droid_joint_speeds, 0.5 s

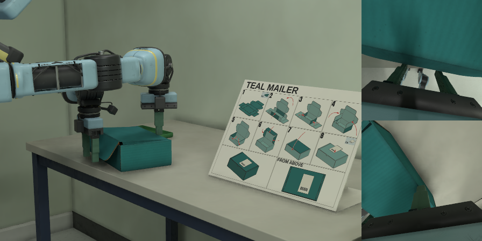R joints 123 1 -94 45 94 -89 -29, 648 -35 872, 0 0 -100, 95 -30 0, 0. L joints 111 14 -89 103 80 -91 91, 431 -7 810, 0 0 -100, 4 -100 0, 70. Torso joints 344. Base. Camera -60 -1662 1235, 43 89 -18, 90 -44 -1

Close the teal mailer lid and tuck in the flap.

[0.00, 0.00, 0.00, 0.00, 0.00, 0.00, 0.00, 1.00, 0.16, -0.02, 0.18, -0.10, 0.19, -0.17, -0.08, 0.36, 0.000, 0.000, 0.000, 0.000]
